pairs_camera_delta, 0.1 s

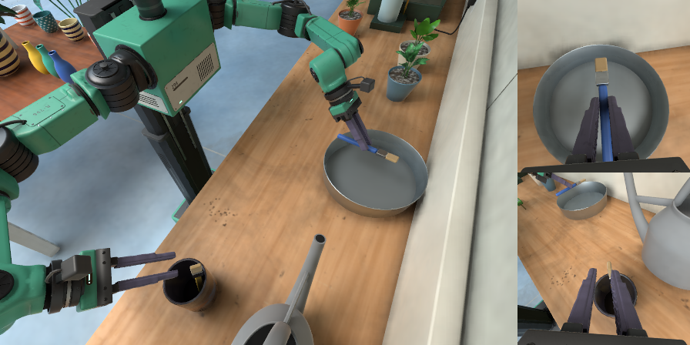R -164 169 478, 74 6 67, 25 90 -36, 21. L 289 -79 711, 55 78 30, -60 62 -50, 13. Camera 1584, -8 -57 -82

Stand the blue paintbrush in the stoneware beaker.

R: position x=+6 y=-16 z=-1 rotation rx=+7.3 ry=-0.7 rz=+4.7 | L: position x=-51 y=+11 z=-21 rotation rx=-3.8 ry=+2.1 rz=+6.2 grip=-13
